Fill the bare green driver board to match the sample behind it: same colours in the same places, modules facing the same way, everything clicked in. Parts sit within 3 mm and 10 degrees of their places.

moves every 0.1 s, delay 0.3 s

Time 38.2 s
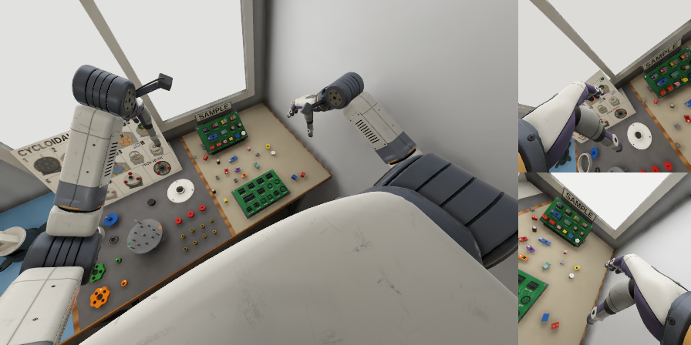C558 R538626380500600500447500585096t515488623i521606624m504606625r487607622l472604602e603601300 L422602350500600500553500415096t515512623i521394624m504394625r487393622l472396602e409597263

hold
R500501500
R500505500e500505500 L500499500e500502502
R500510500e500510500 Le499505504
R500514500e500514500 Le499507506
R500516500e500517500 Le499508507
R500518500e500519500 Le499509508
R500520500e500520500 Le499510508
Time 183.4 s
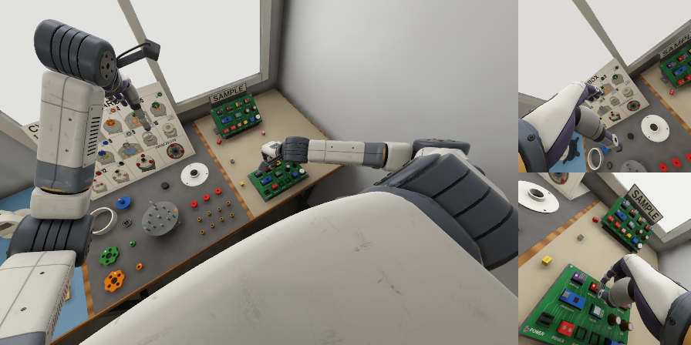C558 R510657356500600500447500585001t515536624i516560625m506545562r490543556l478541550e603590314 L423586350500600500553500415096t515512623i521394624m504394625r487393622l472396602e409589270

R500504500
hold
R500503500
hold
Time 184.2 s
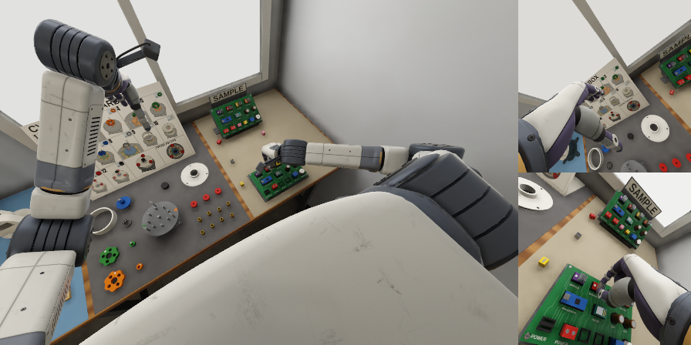C558 R510659356500600500452500588002t515536624i516560625m506545562r490543556l478541550e601593313 L423586350500600500553500415096t515512623i521394624m504394625r487393622l472396602e409589270

hold
hold
R500503500t504519492i503483493m500500501r500500501l500500501
R500506501t504527488i504475489
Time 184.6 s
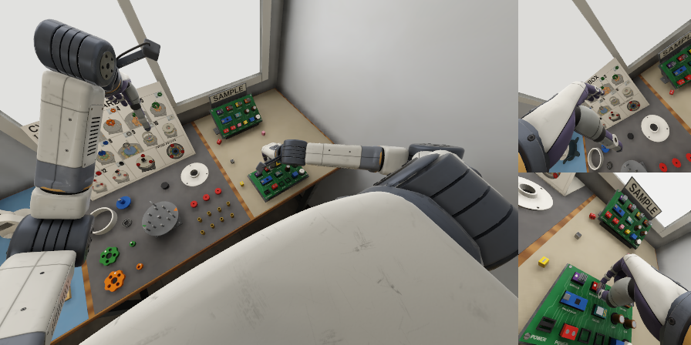C558 R510659356500600500452500588002t515536624i516560625m506545562r490543556l478541550e601593313 L423586350500600500553500415096t515512623i521394624m504394625r487393622l472396602e409589270

R499508501t504527487i504475488
R499511501t504527488
R499512501r500500499
R500512501t505528488i503476489m500500499
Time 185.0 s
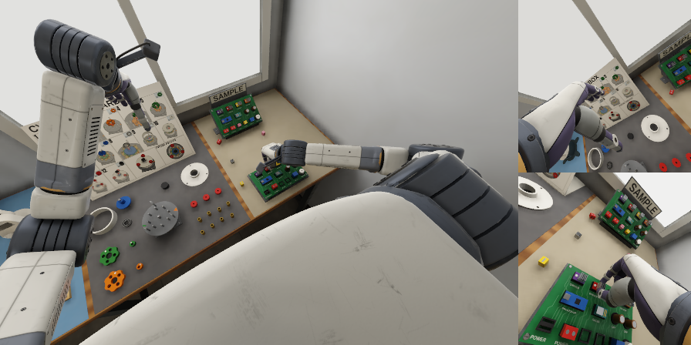C558 R510659356500600500452500588001t515536624i517559624m506545563r490543556l478541551e601593313 L423586350500600500553500415096t515512623i521394624m504394625r487393622l472396602e409589270

Rt504528487
hold
R500506500
R501502500
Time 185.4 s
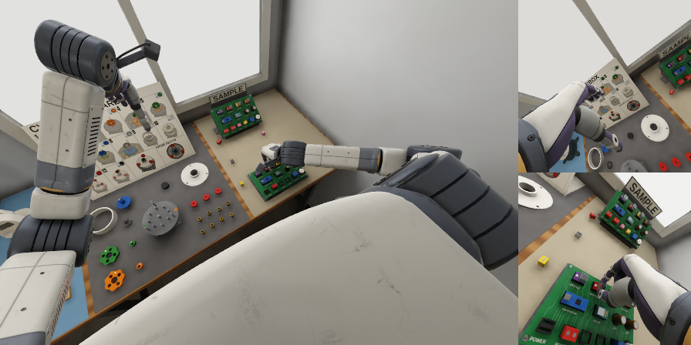C558 R510660357499600501452499588001t514535624i517557624m506545563r490543556l478541551e601594314 L423586350500600500553500415096t515512623i521394624m504394625r487393622l472396602e409589270

R501499500
R500497500
R500496499
hold
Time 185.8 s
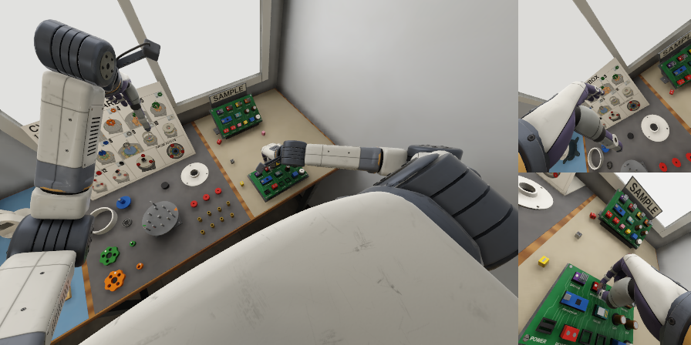C558 R510660356499600500452500588001t514535624i516557624m506545562r490543556l478541551e601593313 L423586350500600500553500415096t515512623i521394624m504394625r487393622l472396602e409589270

hold
Rt504527488i505475488
hold
R500498500t503523491i504479491l501500499
R500499500t503520493i503482493
Rt501511497i501491497
Rt500501500i500501500l499500501
Rt500498500i500502500
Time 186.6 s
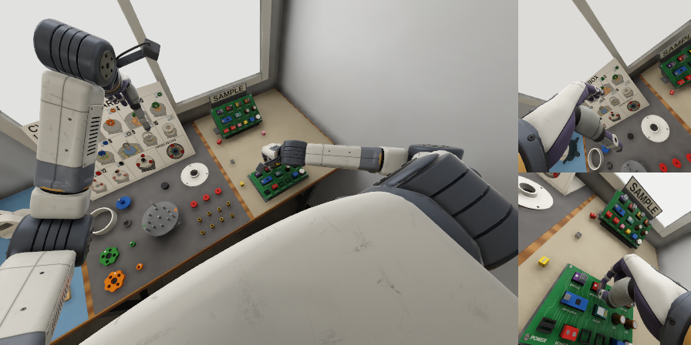C558 R510659356500600500452500588001t514535624i516558624m506545562r490543556l478541551e601593313 L423586350500600500553500415096t515512623i521394624m504394625r487393622l472396602e409589269

Rt500498499i500503500l500500501
hold
hold
R500499500i500498500
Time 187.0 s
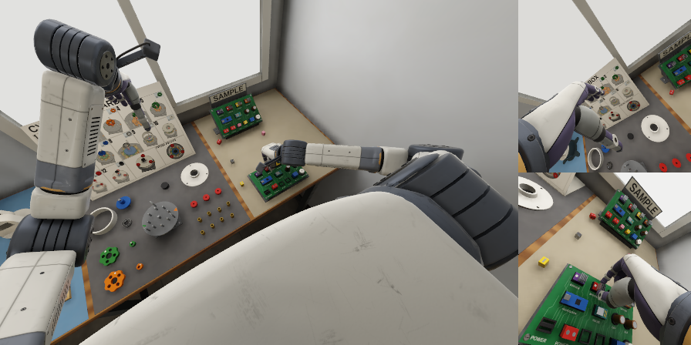C558 R510659356500600500452500588005t514532624i516560625m506545562r490543556l477541551e601593313 L423586350500600500553500415096t515512623i521394624m504394625r487393622l472396602e409589270

R500494500t501498500i499500500m500499505r500499504l500500502
R500488502500502500500t501498501i499501501m500499504r500499503l501498505
R500482505500504500500i500502501m500499508r500498507l501499503
R499481514500510500500t501498501i500503501m500500505r500499504l501498503
R497484527500519500500i500502500r500500504l501499503
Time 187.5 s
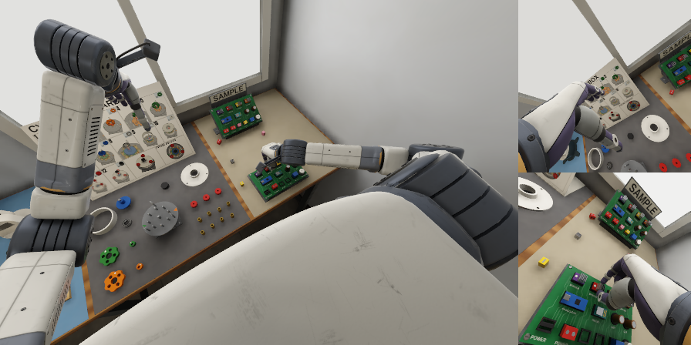C558 R510658356500600500452500588006t514531623i516561625m506544563r490542557l478541552e601593313 L423586350500600500553500415096t515512623i521394624m504394625r487393622l472396602e409589270

R496491540500528500500m500500502r500500502
R495495550500534499500m500500502r500500502e458528512
R495499555500538499500m500500502r500500502l500500502e449527516
R495500556500540499500m500500502r500500502
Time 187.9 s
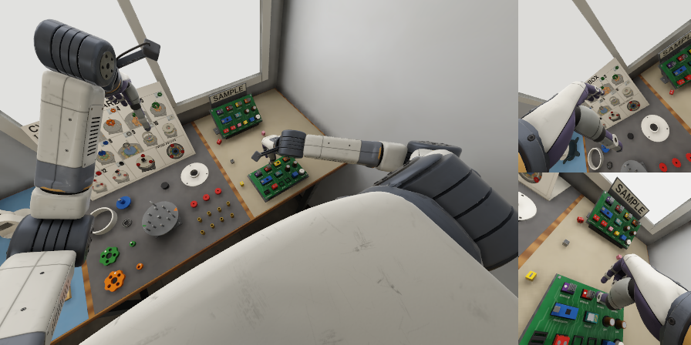C558 R510651361500600500465500594010t515529625i516564626m507543570r490541563l479539557e599594315 L423586350500600500553500415096t515512623i521394624m504394625r487393622l472396602e409589270

R495502555501539500500m500500502
R494503555501539500500
R495508550501536499500
R495513542500530499500
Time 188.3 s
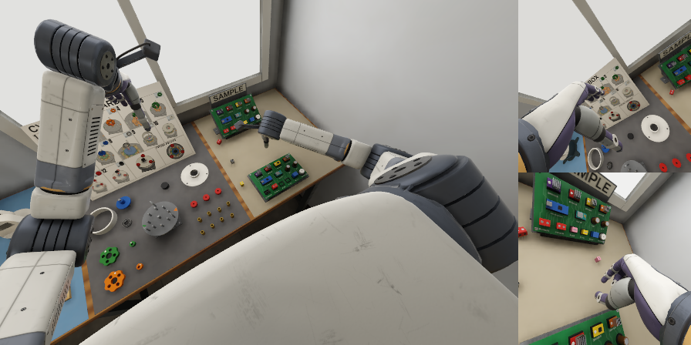C558 R508650382500600499514501599010t515529625i515565626m507543573r490541566l479539559e580604321 L423586350500600500553500415096t515512623i521394624m504394625r487393622l472396602e409589270

R497516528501521499500
R499514515501511499500
R501510506
R501505502501501500500
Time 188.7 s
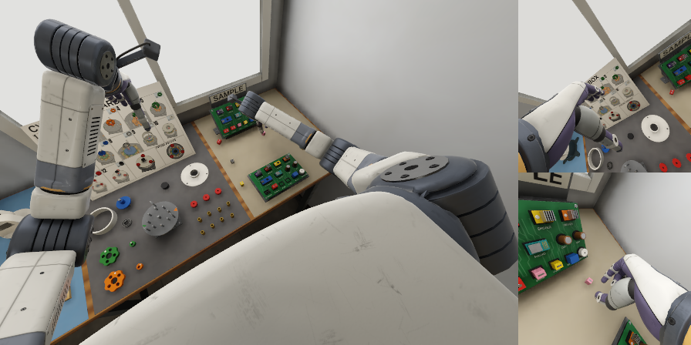C558 R506653402499600499559501581010t515529625i515565626m507543574r490541566l479539560e556607328 L423586350500600500553500415096t515512623i521394624m504394625r487393622l472396602e409589270

hold
hold
hold
R500509501
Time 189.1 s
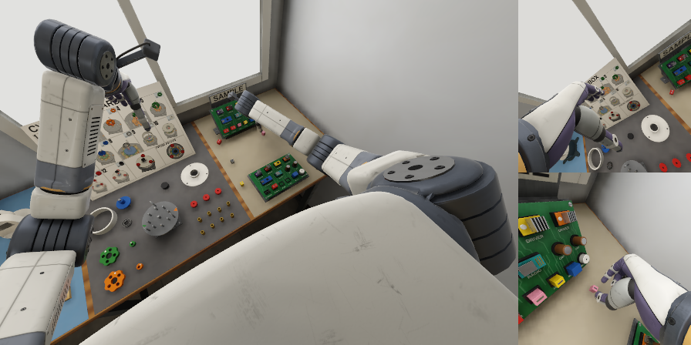C558 R506657406500600500567500574010t515529625i515565626m507543574r490541566l479539560e549606329 L423586350500600500553500415096t515512623i521394624m504394625r487393622l472396602e409589270

R499517501500499500500
R499519501
R500514501
R500509500
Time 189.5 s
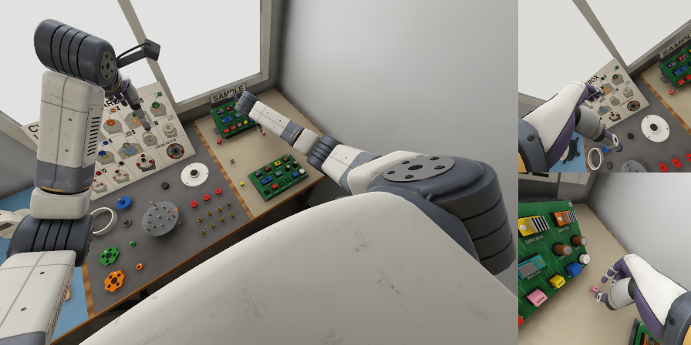C558 R506657406500600500567500574010t515529625i515565626m507543574r490541566l479539560e549607329 L423586350500600500553500415096t515512623i521394624m504394625r487393622l472396602e409589270

R500505499t500506500i500495500
hold
Rt500506500i501494500
Rt500505500i501494500
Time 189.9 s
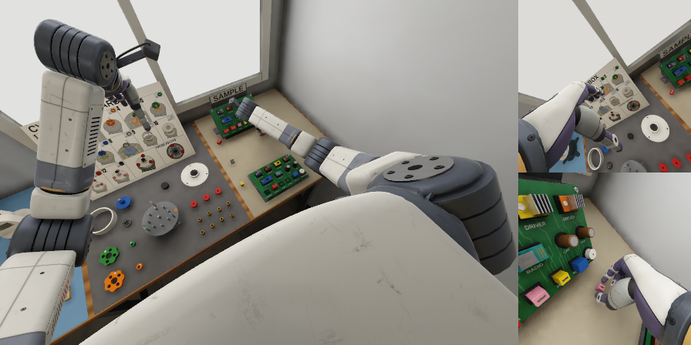C558 R506664406500600500566500575010t515529625i515565626m507543574r490541566l479539560e547608328 L423586350500600500553500415096t515512623i521394624m504394625r487393622l472396602e409589270

Rt500505500i501494500
Rt500504498i500496498
Rt501509496i501492496m500500498r500500498l500501498
Rt501513495i502487495m500500497r500500497l501500497
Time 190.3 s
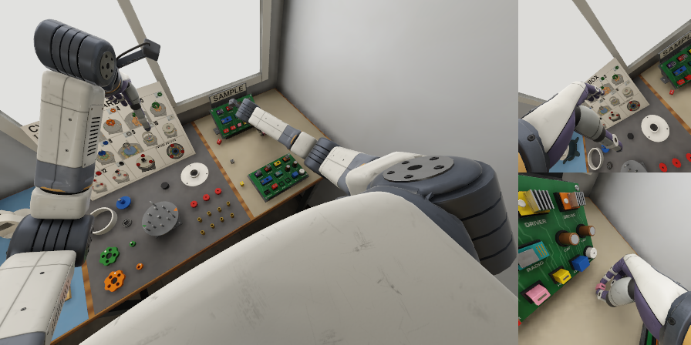C558 R505665406500600500566500575002t515535625i516559626m507543574r490541566l479539560e547608328 L423586350500600500553500415096t515512623i521394624m504394625r487393622l472396602e409589270

R500499500m500500497l501500497
R500493500i502488496m500500497r500500497l501500497e503496504
R500485500m500500497r500500497
R501475497500498500500m500500497l500500498
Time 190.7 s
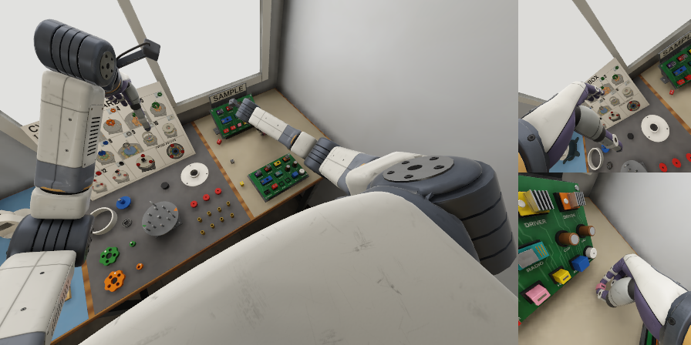C558 R505665406500600500566500575000t515536624i516558625m507543572r490541564l479539558e547608328 L423586350500600500553500415096t515512623i521394624m504394625r487393622l472396602e409589270

R502469490500494500500m500500497r499500497l500500498
R506471477500487500500
R510478463499480500500m500500497r500501497l500501498
R514489451499474500500
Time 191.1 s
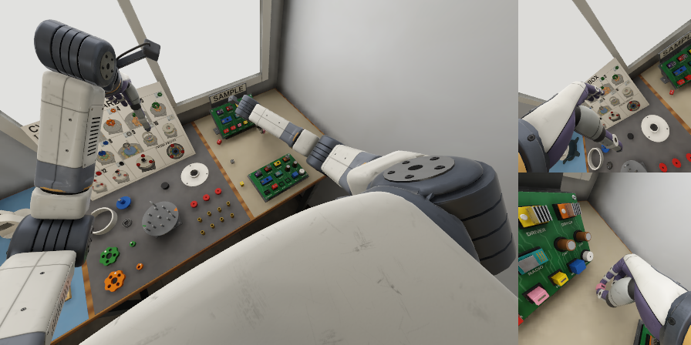C558 R505659406500600500566500575000t515536624i516558625m507544569r491541561l479539555e550607329 L423586350500600500553500415096t515512623i521394624m504394625r487393622l472396602e409589270

R515496443500469500500m500500497r500501498l500501498e568494477
R515500439500467500500e570485477
R515501437499466500500
R515501437499466500500m500501499r500501499l500501499
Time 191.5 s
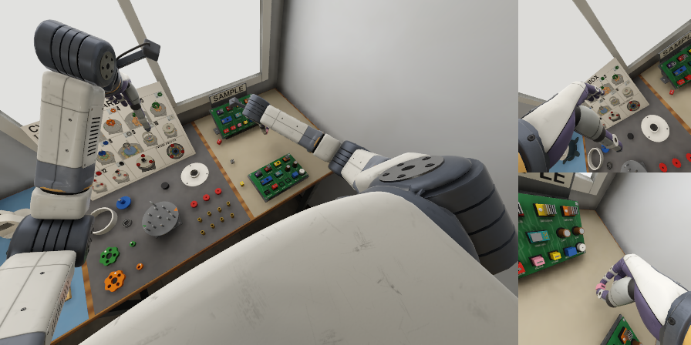C558 R508651396500600500550500587000t515536624i516558625m507544566r490541558l479540553e567608324 L423586350500600500553500415096t515512623i521394624m504394625r487393622l472396602e409589270

R515501437499466500500
R515503438499466500500
R514507440499467500500
R512513449499471500500
